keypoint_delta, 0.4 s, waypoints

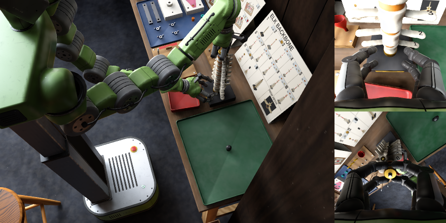R 145 1063 821, 0 100 0, -40 0 -92, 4, tips 18 -10 130, 18 10 131, -18 10 131, -18 -10 131. L 113 1317 811, 78 59 22, 27 0 -96, 60, tips 18 38 147, 18 -38 147, -18 -38 146, -18 38 147. Base. Camera 2196, -6 88 47, 100 7 0

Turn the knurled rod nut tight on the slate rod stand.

R502502500502499494498499507t500502499i500493497m500493497r500507497 L500513501499503496496502505t500500500i500499500m500502501r500511501 B500500500
